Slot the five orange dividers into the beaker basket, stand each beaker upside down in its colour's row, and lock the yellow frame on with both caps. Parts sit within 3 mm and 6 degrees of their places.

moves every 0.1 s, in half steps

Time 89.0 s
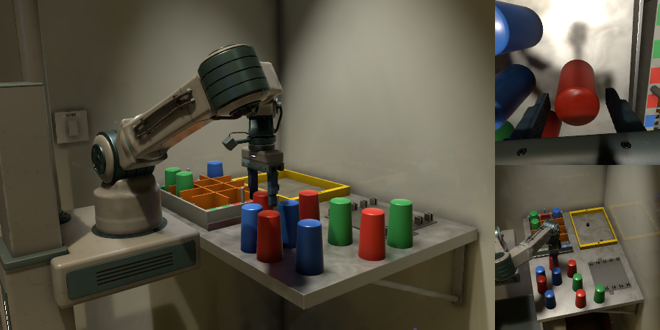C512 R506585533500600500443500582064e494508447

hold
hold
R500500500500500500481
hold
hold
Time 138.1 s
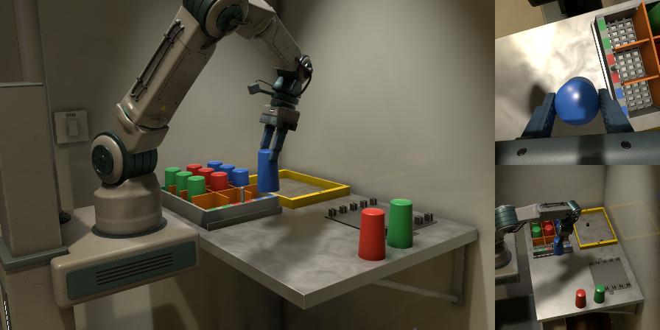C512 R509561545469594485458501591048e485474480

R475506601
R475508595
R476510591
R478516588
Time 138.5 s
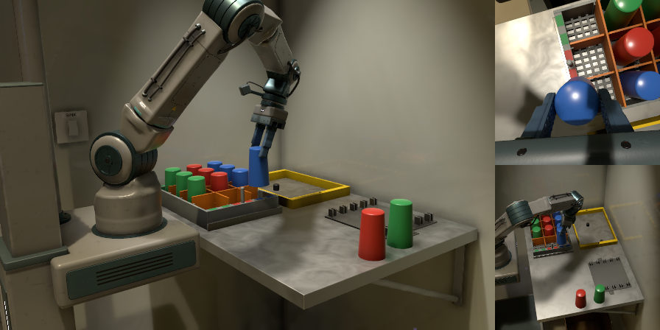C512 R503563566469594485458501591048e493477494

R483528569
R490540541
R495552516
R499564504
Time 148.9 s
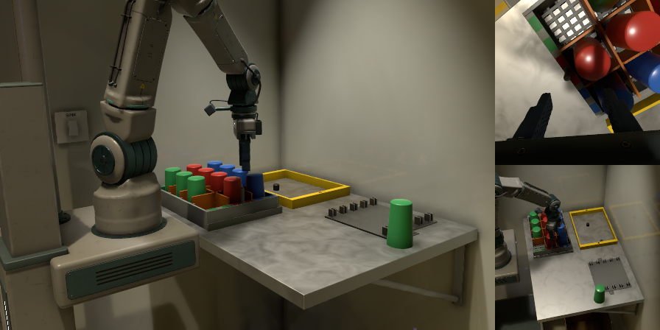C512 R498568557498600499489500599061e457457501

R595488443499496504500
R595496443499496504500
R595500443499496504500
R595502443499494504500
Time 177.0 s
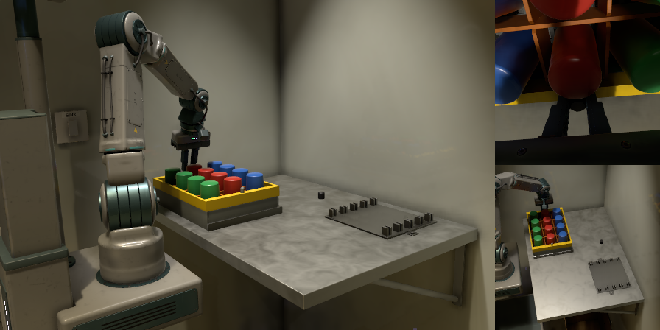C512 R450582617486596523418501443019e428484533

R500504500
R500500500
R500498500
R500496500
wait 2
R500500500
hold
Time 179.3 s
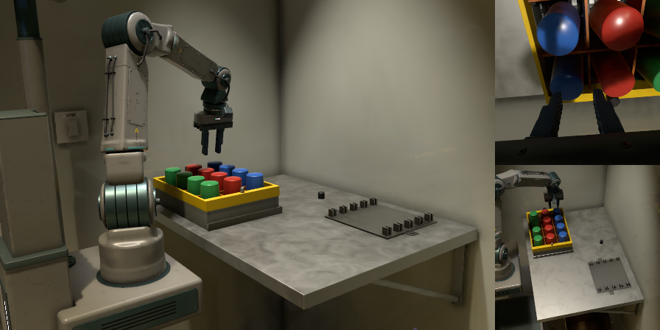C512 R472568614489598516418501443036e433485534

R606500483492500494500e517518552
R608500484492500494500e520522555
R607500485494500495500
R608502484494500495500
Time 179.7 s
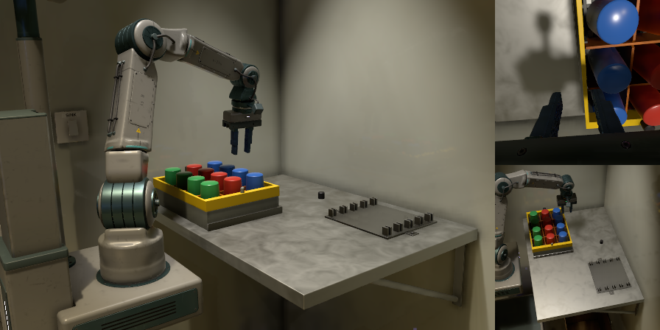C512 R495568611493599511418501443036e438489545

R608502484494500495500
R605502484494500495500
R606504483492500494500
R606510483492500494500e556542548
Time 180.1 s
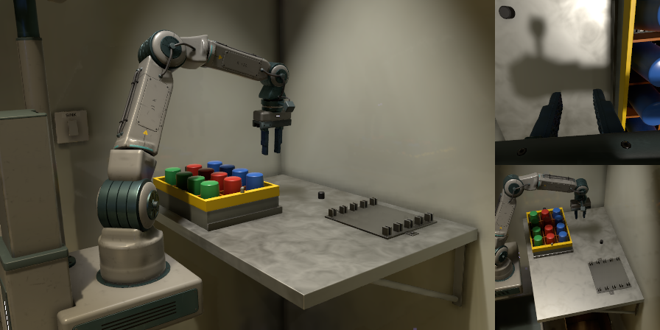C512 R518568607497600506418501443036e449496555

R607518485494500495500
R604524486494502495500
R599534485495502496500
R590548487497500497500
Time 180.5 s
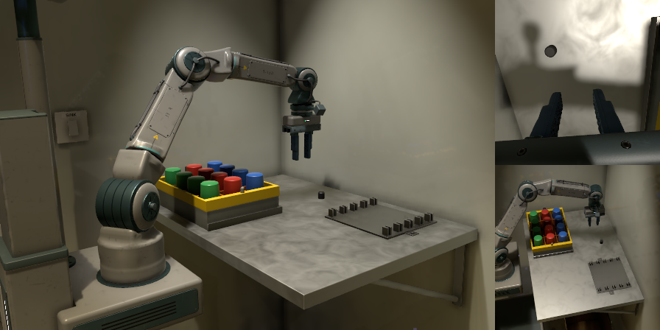C512 R540574604500600501417500444036e463506563

R573564489
R552570493
R527558496e519528515
R508538499
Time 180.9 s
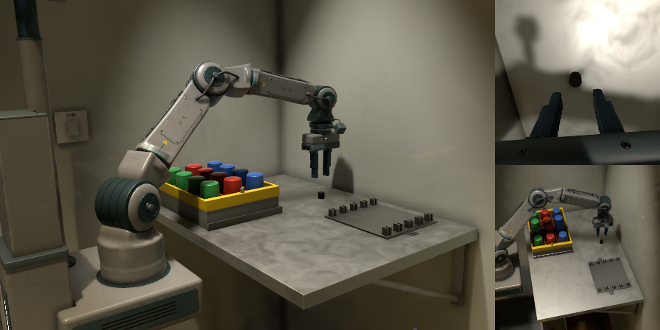C512 R552587603500600500418500443036e473515567

R502518501
hold
hold
hold
hold
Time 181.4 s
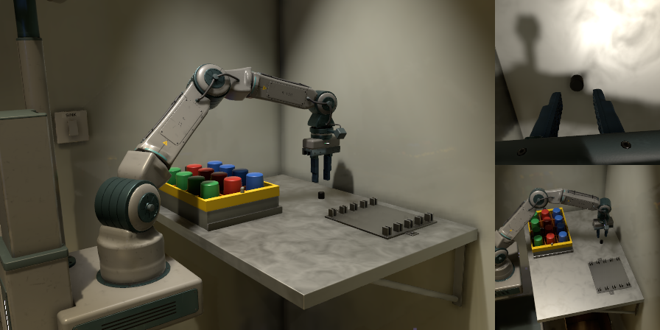C512 R552589603500600500418500443036e473516567

R500512500
R500526500
R500542500
R501550498
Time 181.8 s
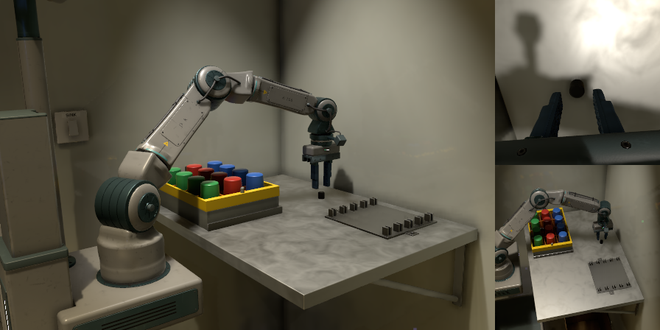C512 R552596603500600500418500443036e474517568

R501546498
R500534500500500497500
R500516500
hold
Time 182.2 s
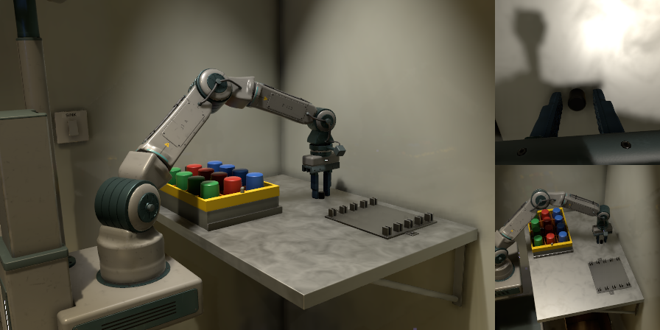C512 R552602603501600500418501443036e474519570

hold
R500500500500500500464
hold
hold
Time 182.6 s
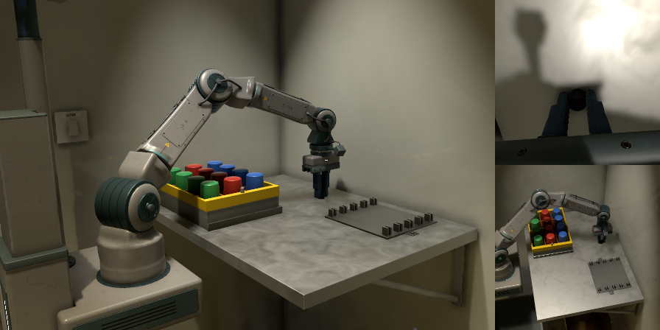C512 R552602603501600500418501443019e474519570

hold
R498496499
R500480500
R500460500
R500430500e493484489
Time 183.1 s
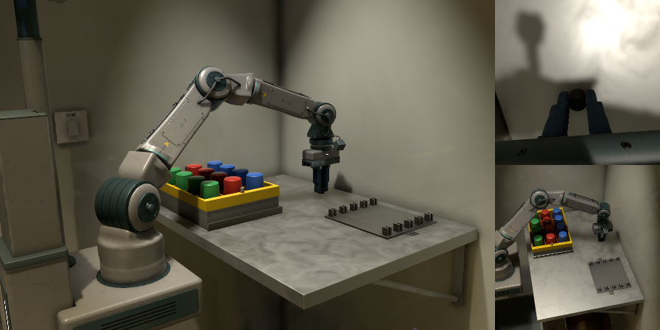C512 R552596603501600500418501443019e474518569

R495408493e487474484
R477402481e472456475
R456410465e455440467
R436432449e437430457
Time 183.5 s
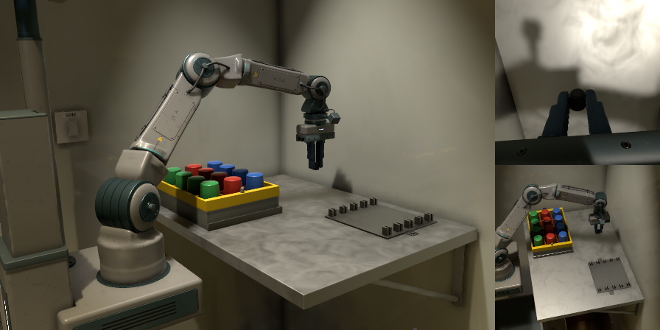C512 R546576598502600500418502443019e467509563

R422456437e427428447
R414474431e425430437
R412486427e428436427
R412494427e433442418
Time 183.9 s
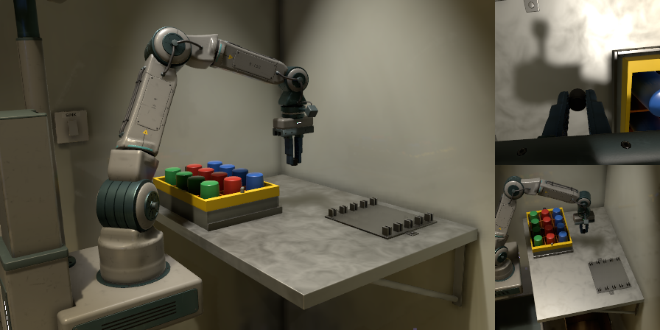C512 R528572583502600501418502443019e451493550

R411498429e440448406
R410500427e448452392
R411500426
R414500428
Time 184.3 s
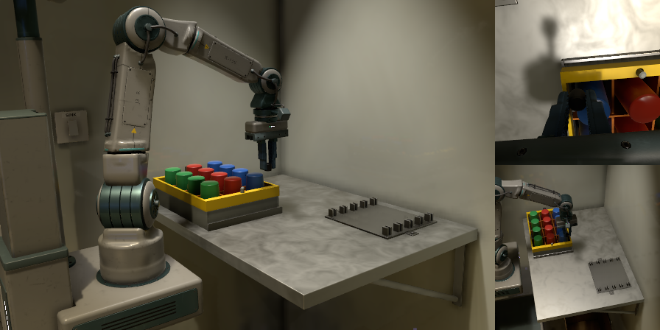C512 R509572567502600501418502443019e440483526

R419504432
R425510440
R438516450
R463526470
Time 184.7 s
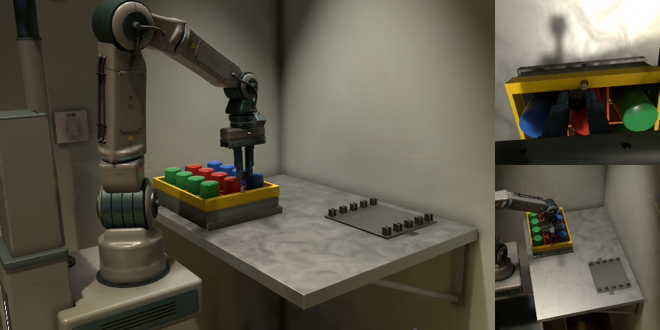C512 R494575555501600501418502443019e438481497

R486530489
R497520500
hold
hold
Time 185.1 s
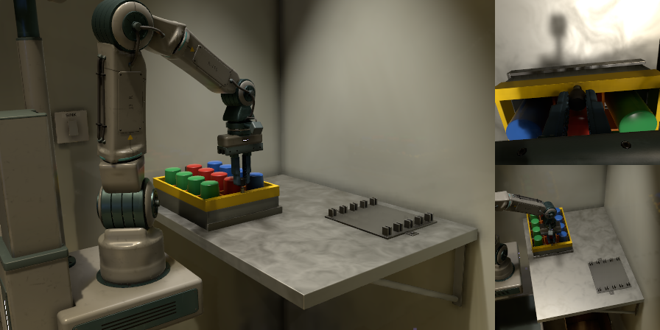C512 R493578555501600500418501443019e438481497

R500500500
hold
R500504500
R500506500
R500510500
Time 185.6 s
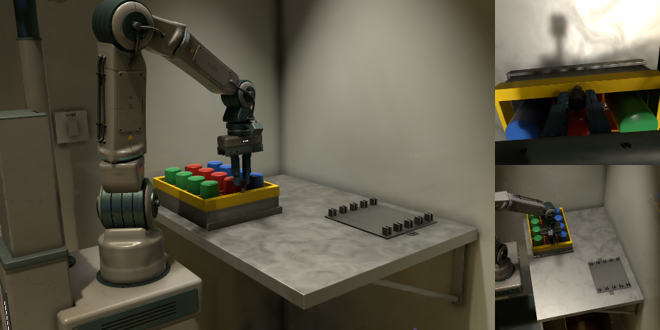C512 R493579555501600500418501443019e438481498

R501510498
R503510500
R500512500
R498510499499498502500
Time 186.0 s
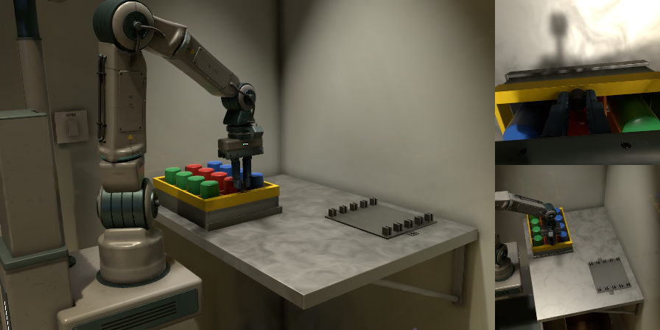C512 R494581555501600501418501443019e438481499

hold
hold
R500504500
R500510500
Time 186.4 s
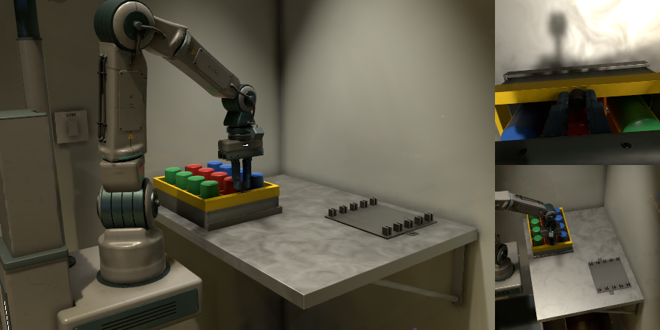C512 R494582555501600500418501443019e438481500

R500512500
R500510500
R500512500
R501514498
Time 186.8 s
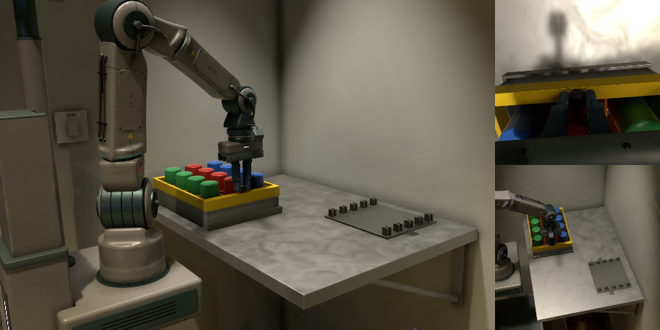C512 R494583555501600500418501443019e438481502

hold
hold
R498518499
R498520499
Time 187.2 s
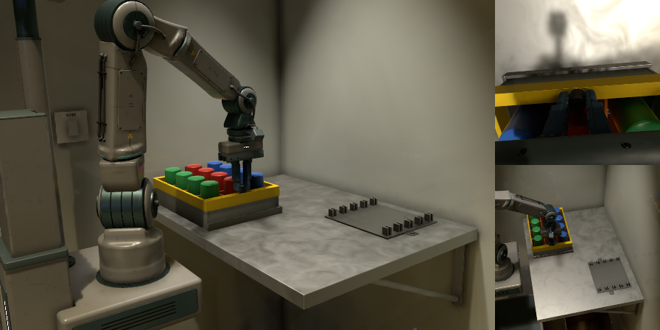C512 R494583555501600501418501443019e438481502

hold
hold
R498512499
R500504497
R498500499
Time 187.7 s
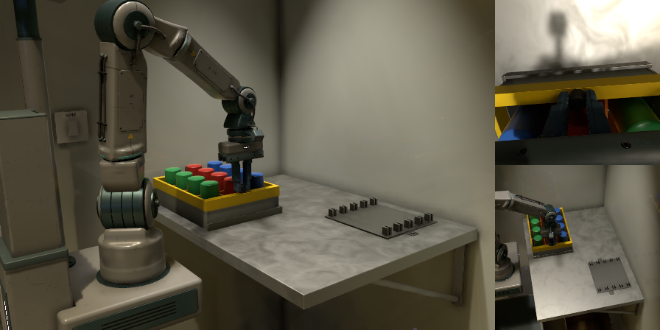C512 R494583555501600501418501443019e438481501

R498498499
hold
hold
R500500500500500500500
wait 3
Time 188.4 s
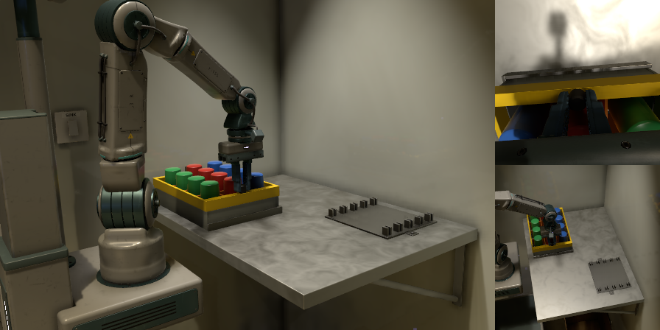C512 R494583555501600500418501443019e438481501

R500500500500500500510
hold
hold
hold
R500494500
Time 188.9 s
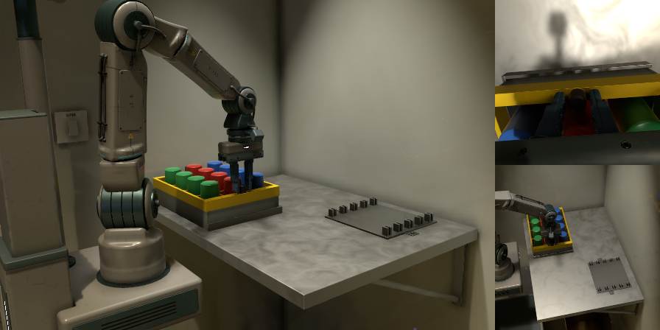C512 R494583555501600500418501443029e438481501

R500478500
R500456500502500501500
R499428502506500505500
R495408506509500508500
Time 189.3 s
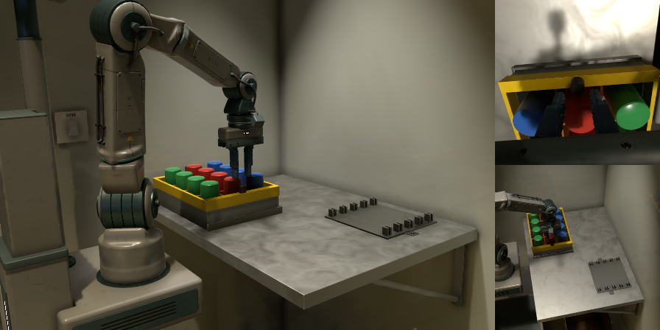C512 R493571555499600503418501443029e438481495

R489400514512500507500
R484402523511500509540
R482406529511500509540
R481416531511500509540
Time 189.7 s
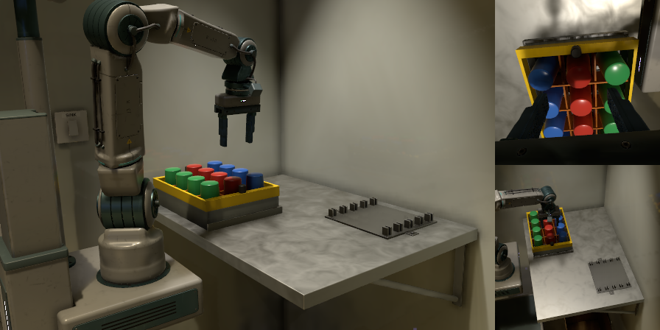C512 R490550560493599512418501443082e437483487

R485438522508500506540e506504489
R492462514505500504527
R497484507
hold
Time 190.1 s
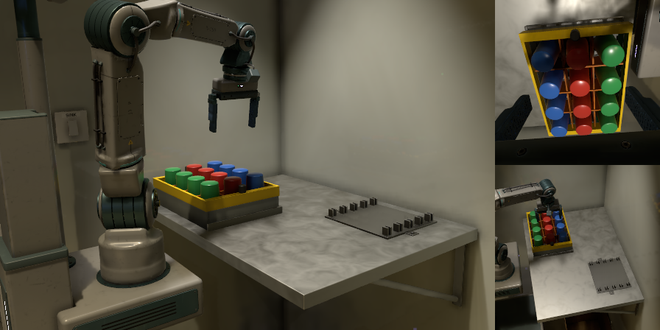C512 R488543562491599515418501443110e438483486

hold
hold
hold
hold
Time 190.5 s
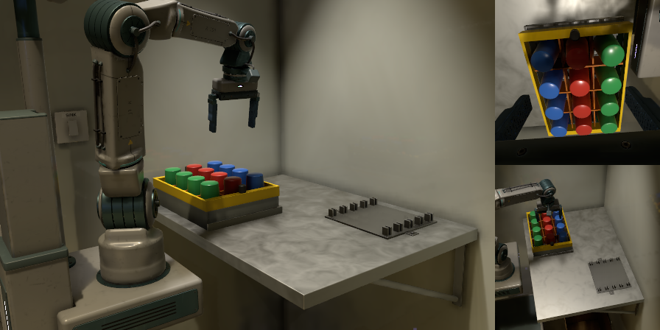C512 R488543562491599515418501443110e438483486

hold
hold
hold
hold
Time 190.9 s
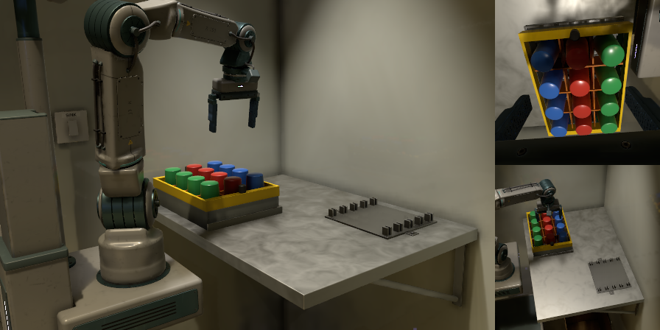C512 R488543562491599515418501443110e438483486

done
